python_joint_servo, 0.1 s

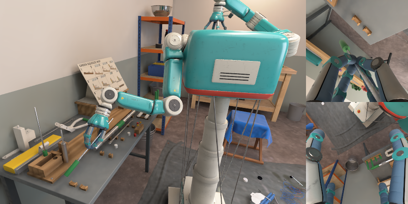R joints 110 20 -45 93 113 -115 16, 290 23 579, 0 0 -100, 0 100 0, 126, tips 0 -73 123, 72 0 123, 0 72 123, -72 0 123. L joints -30 -4 105 104 -1 -85 54, -363 578 155, -60 19 -78, 75 -21 -63, 1, tips 0 7 123, 10 0 123, 0 -8 123, -6 0 122. Torso joints 562. Base. Camera -920 296 584, 93 7 -37, 9 -99 4
right.servo_j([1.920, 0.342, -0.784, 1.621, 1.970, -2.005, 0.287])
right.gripper.move(0.126)
right.move_thumb(0.000, -0.073, 0.123)
right.move_index(0.072, 0.000, 0.123)
right.move_middle(0.000, 0.072, 0.123)
right.move_ring(-0.072, 0.000, 0.123)
left.servo_j([-0.531, -0.078, 1.827, 1.822, -0.023, -1.482, 0.945])
left.gripper.move(0.001)
left.move_thumb(0.000, 0.007, 0.123)
left.move_index(0.010, 0.000, 0.123)
left.move_middle(0.000, -0.008, 0.123)
left.move_ring(-0.006, 0.000, 0.122)
torso.move(0.562)
base.move(0.000, 0.000, 0.000)

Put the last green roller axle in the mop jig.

left.servo_j([-0.598, -0.063, 1.792, 1.821, 0.049, -1.512, 0.807])
left.gripper.move(0.000)
left.move_thumb(0.000, 0.000, 0.119)
left.move_index(-0.002, -0.002, 0.117)
left.move_middle(-0.001, 0.006, 0.115)
left.move_ring(0.004, 0.000, 0.117)
